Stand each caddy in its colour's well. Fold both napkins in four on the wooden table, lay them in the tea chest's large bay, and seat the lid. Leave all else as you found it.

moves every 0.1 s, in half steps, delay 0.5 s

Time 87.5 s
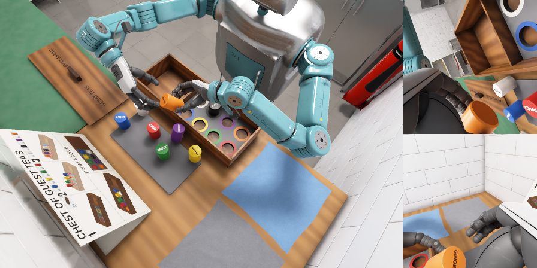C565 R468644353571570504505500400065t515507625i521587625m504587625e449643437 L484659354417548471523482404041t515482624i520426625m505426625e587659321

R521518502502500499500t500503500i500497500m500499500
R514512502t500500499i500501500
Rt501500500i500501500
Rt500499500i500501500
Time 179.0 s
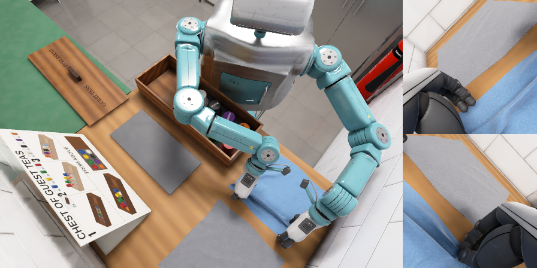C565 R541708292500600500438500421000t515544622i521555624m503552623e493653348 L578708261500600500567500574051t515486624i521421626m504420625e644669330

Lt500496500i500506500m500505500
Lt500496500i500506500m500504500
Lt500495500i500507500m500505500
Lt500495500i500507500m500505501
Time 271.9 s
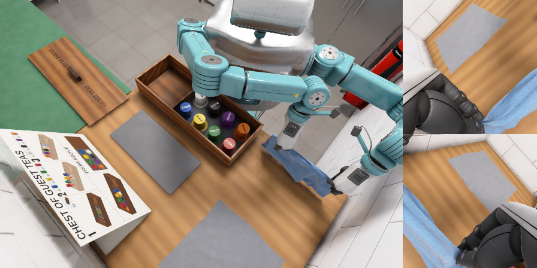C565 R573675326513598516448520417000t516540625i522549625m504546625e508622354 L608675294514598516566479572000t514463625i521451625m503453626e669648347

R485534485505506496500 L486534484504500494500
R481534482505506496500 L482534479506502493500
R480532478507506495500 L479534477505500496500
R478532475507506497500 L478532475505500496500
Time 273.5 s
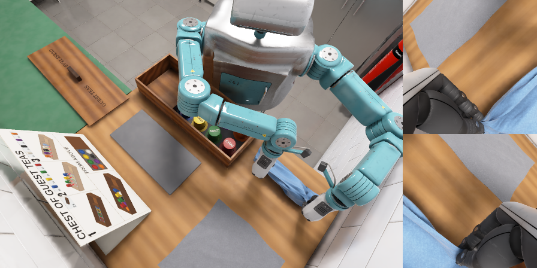C565 R559698311525593527440537429000t516541624i522550625m504546625e496642348 L594698279525593528562462569000t514463625i521451625m503453626e648656329

R492508491502502499500e496522500 L493510490
R496506495 L496504495500502500500
L499502498
hold
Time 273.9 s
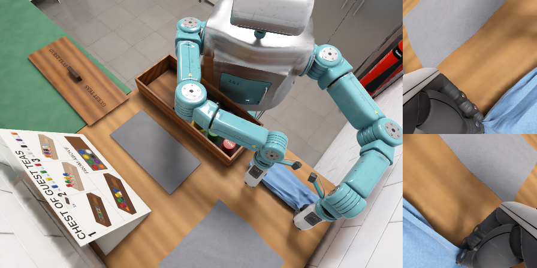C565 R554704306528591531439542432000t516541624i522550626m504546625e494645348 L589704274528591531561459567000t514463625i521451625m503453626e640657325

hold
Ri496472484 Li496526485
Rt503531485i497479489m501491495 L499500498502498499500t505464484i497520490m502510494
R500498500t501511495i499497498m501503498 Lt503485494i499502498m501498497
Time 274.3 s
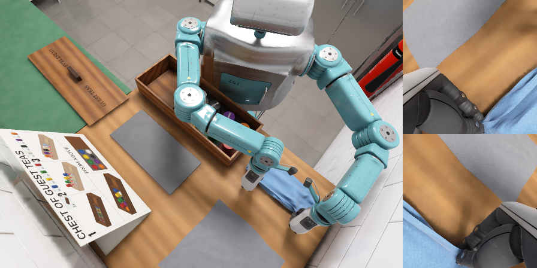C565 R553706304529591531439542433000t516541624i522550626m504546625e494648347 L588705273529591531561458567000t514463625i521451625m503453626e639657324

Rt499502500i499501500m499505500 Lt501493499i499498500m501496500
Rt499494500i499509500m499511500 Lt502501499i500489501m501491500
Rt498496501i499503499m498507501 Lt502499499i500496499m501495500
Rt499490500i500508498m499510500 Lt501505499i500492499m502491500
Rt500492500i500507499m500507500 Lt500508500i500492499m501491500
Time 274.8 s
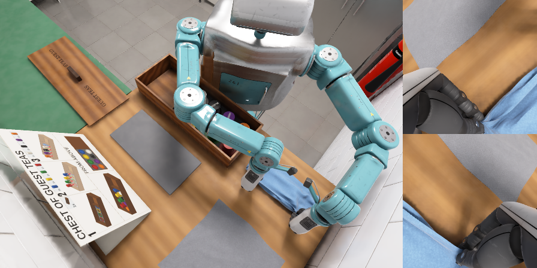C565 R553705304529591531439542433000t516541624i522551626m506547626e494648348 L588705272529590532561457567000t514463625i522451625m502453626e638657324

Ri500506500 L500498500i500494500m500493500
Lm499497500
hold
hold
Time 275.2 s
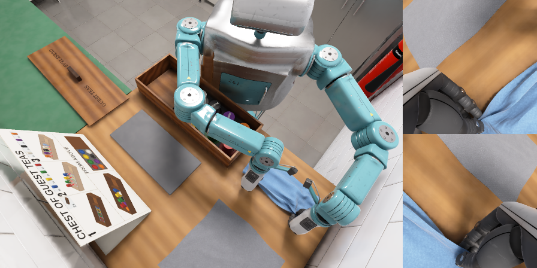C565 R553705304529591531439542433005t515537625i521557625m504557625e494648348 L588705272529590532561457567002t515461624i521443625m504444625e638657324

R492498491498500501500t500499500i500501500m500501500 L492500492498500501500t500501500i500499500m500499500
R486494482497500503500t500497500i500502500m500503500 L486498484496500502500t500503500i500497500m500498500
R479488477495500504500i500503500 L480492478495500504500
R479484477492498508500 L479486477492500506500t500503500m500498500
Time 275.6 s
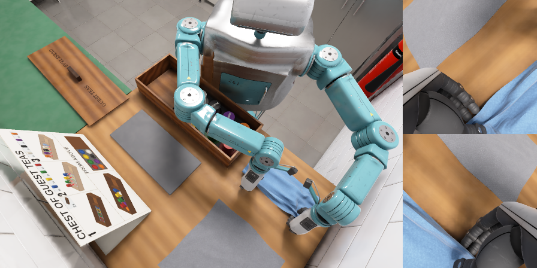C565 R553705304529591531439542433018t515530624i521564625m504563625e494648348 L588705272529590532561457567017t515469624i521437625m504437625e638657324

R486474482485496511500t500496500i500504500m500504500 L484478483487500510500t500504500i500497500m500496500
R494464492480492513500t500497500i500502500m500502500 L490472493484500514500t500503500m500497500
R500462500478488514500t500495500i500505500m500505500 L497466499483500516500t500505500i500495500m500495500
R504464505478484514500t500498500i500502500m500502500 L499464503481500517500t500502500i500498500m500498500
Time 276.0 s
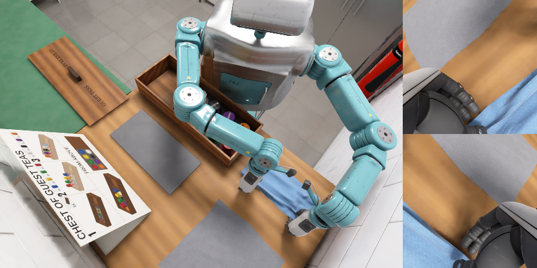C565 R550704301527592530438540432022t515528624i521565625m504566625e493647348 L585704269527591530561459568022t515471624i521435625m504435625e635657323

R512468512480482513500t500495500i500505500m500506500 L503466507483502516500t500505500i500495500m500495500
R520470522483480512500t500498500i500502500m500502500 L508468514485506515500t500502500i500498500m500498500
R532472532485476511500t500494500i500505500m500505500 L517470523485512515500t500506500i500495500m500495500
R540474541487476510500t500498500i500502500m500502500 L524472529487516515500t500502500i500498500m500498500
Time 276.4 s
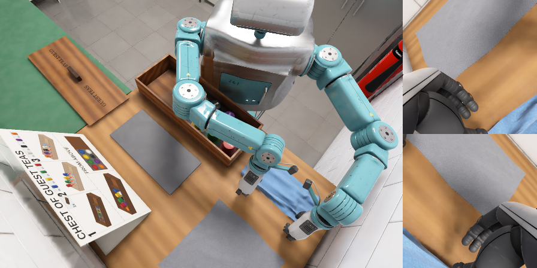C565 R548697298517597518439525424029t515525624i521569625m504569625e493642348 L582699267519596520565473571029t515475624i521431625m504431625e639656324

R542480545489478509500t500495500i500504500m500504500 L526476530490516513500t500505500i500495500m500495500e550494535
R537484540492480506500t500498500i500502500m500502500 L523482527493514510500t500502500i500498500m500498500
R529490531495484504500t501497500i500503500m500503500 L519486522494512507500t500504500i500497500m500497500
R521494523497490503500 L514492516497508503500
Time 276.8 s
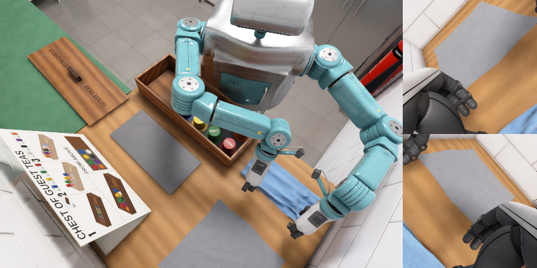C565 R551691302506600507450509414038t515521624i521573625m504574625e493637349 L584692269508599507570489571037t515479624i521427625m504427625e649657330

R512498512 L508498508499504503500
R503500503500498500500t500499500
L500500500
hold
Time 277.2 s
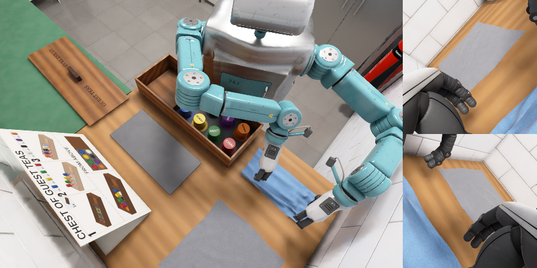C565 R559687310501600500463500407045t515517624i521577625m504577625e496633349 L588688275501600500578499563045t515483624i521423625m504423625e658656336

hold
R497500497500496500500 L501500506500504500500
R492500491500492500500 L500500515500510500500
R487500486500488500500 L500500524500516500500
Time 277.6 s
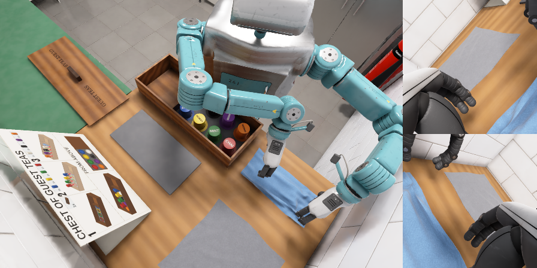C565 R561687312500600500465500406048t515516624i521578625m504578625e497633350 L589687276500600500579501562048t515485624i521422625m504422625e660656338

R485500480502482499500 L498502531502520499500
R481502478502478499500 L498502536502524499500
R480502474500476500500 L498502540500528500500
R481504476500476500500e464516498 L500504539500528500500
R483504477500476500500e462532497 L499504538500528500500
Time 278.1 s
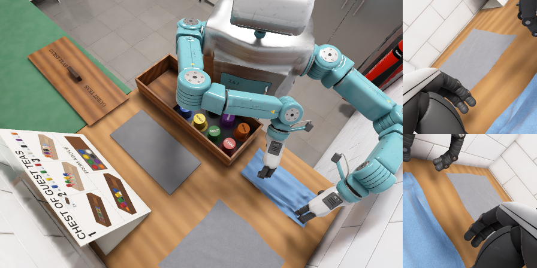C565 R559687311500600500469500405048t515516624i521578625m504578625e495633349 L589687278500600499582501558048t515485624i521422625m504422625e661656339

R487504480500474500500 L498504536502530499500
R489504481500474500500 L500504535502530499500
R494504485500474500500 L501504532500528500500
R498504490499476498500 L501504528500528500500
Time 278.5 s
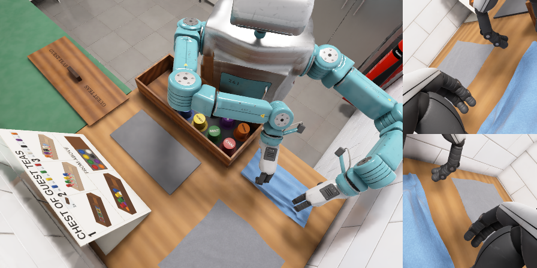C565 R555687306500600500485500401048t515516624i521578625m504578625e487635349 L589688286500600500591500542048t515485624i521422625m504422625e663657341

R501504493499476498500 L501506526502530499500
R504504494500474500500 L501506526502530499500
R508506492500474500500 L502506525500528500500
R511506491500474500500 L504508524500528500500e500496500
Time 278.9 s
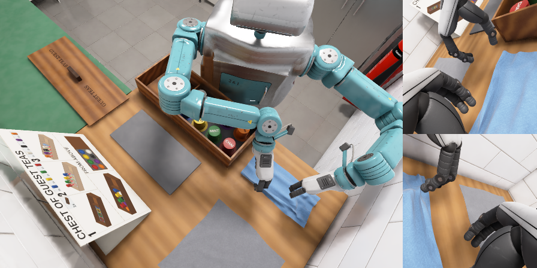C565 R553688302499600501504501400048t515516624i521578625m504579625e481639349 L589689293500600500598500521048t515485624i521422625m504422625e664657342

R514508487500474500500 L504508524500528500500
R515508485500474500500 L503508523500528500500
R517508484500474500500 L501510522502530499500
R519508483500474500500 L499510518502530499500
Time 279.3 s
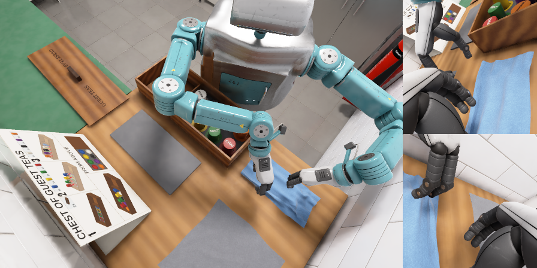C565 R553689300500600500523500403048t515516624i521578625m504579625e478641349 L589690299500600500600500500048t515485624i521422625m504422625e664658342

R519510483499474498500 L498512516500528500500
R519512483499476498500 L499512513500528500500
R521514482500476500500 L496514511500528500500
R523516483500476500500 L492516506500528500500
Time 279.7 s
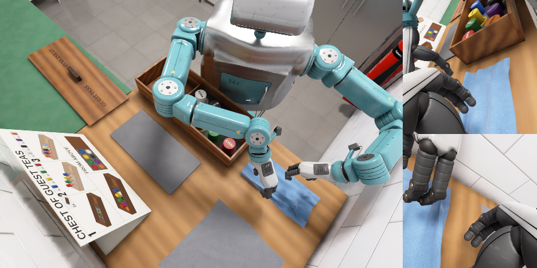C565 R556691297499600500541501409048t515516624i521578625m504579625e479644349 L590691304500600500598500479048t515485624i521422625m504422625e664658342

R527522488500478500500e527512497 L490522502500528500500
R534526494500482500500 L488526499500528500500
R538528501500484500500 L487526495500526500500
R535526504500488500500 L489522494499520498500
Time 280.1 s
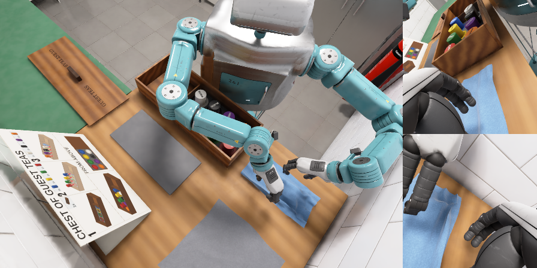C565 R560693293500600500557500418048t515516624i521578625m504579625e483647348 L590694307500600500591500458048t515485624i521422625m504422625e661660340

R527520506499492498500 L491516495499514498500
R519514505499494498500 L494512496500510500500
R510508502500496500500
hold
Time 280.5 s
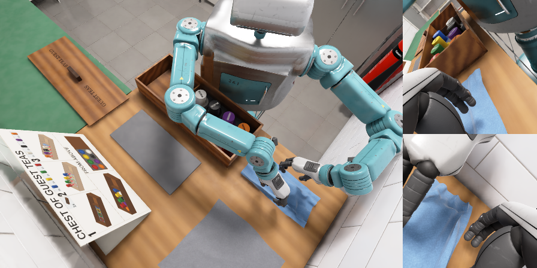C565 R567698291499600500569501428048t515516624i521578625m504579625e490651347 L587699308500600500580500440048t515485624i521422625m504422625e656663335

R500500500 L500500500
hold
R499502498 L500502500
R502508499500498500500 L498510501500498500500
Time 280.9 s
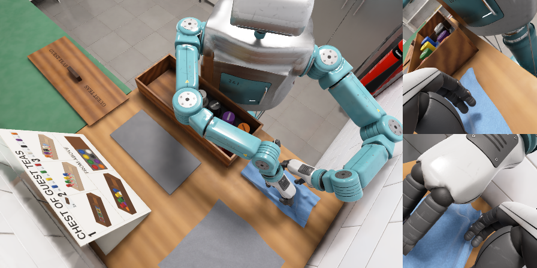C565 R572702292500600500574500432048t515516624i521578625m504579625e494653348 L586702307500600500574500433048t515485624i521422625m504422625e653665333

R502516499500496500500 L497518499500496500500
R502520499500496500500 L497522499500496500500
R501518497499496498500 L498520501500496500500
R502510499 L498512501
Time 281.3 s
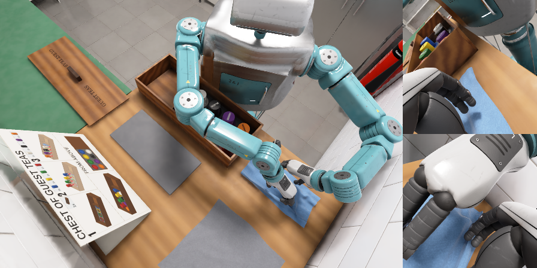C565 R572702292500600500574501433048t515516624i521578625m504579625e494653348 L586702307500600500574500433048t515485624i521422625m504422625e653665333

hold
hold
hold
R500502500 L500502500
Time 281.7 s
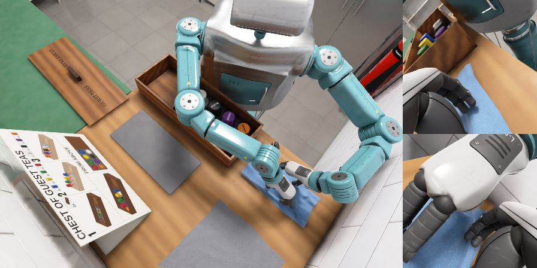C565 R573706292500600500576500435048t515516624i521578625m504578625e494656348 L585706307500600500576500435048t515485624i521422625m504422625e653666334

R500504500 L500504500
R500506500 L500506500
R500506500 L500508500
R500508500 L500508500
R500508500 L500506500
L500508500t501500500
